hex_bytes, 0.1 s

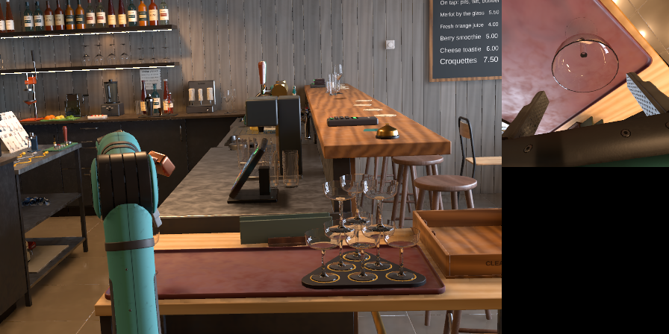R -318 437 1769, 23 94 25, -75 1 66, 106. Camera 599, -1 17 99, 100 4 0

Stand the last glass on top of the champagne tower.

80580880980080080009D
